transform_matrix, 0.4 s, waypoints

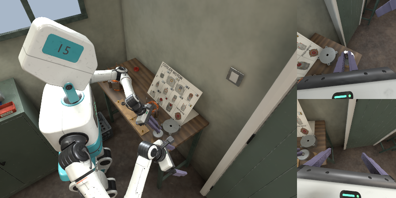R 491 -297 1021, 61 3 -79, 4 -100 0, 128. L 474 -54 948, 51 -36 -78, -57 -82 0, 14. Camera 243 -632 1891, 19 65 -73, 96 -28 0
right matrix: 0.794 0.045 0.607 0.491 0.036 -0.999 0.026 -0.297 0.607 0.002 -0.794 1.021; gripper: 0.128
left matrix: 0.642 -0.574 0.507 0.474 -0.451 -0.819 -0.356 -0.054 0.620 0.000 -0.785 0.948; gripper: 0.014

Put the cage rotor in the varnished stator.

right matrix: 0.793 0.045 0.608 0.490 0.037 -0.999 0.026 -0.297 0.608 0.002 -0.794 1.021
left matrix: 0.644 -0.553 0.529 0.479 -0.431 -0.833 -0.346 -0.005 0.633 -0.005 -0.774 1.011; gripper: 0.000
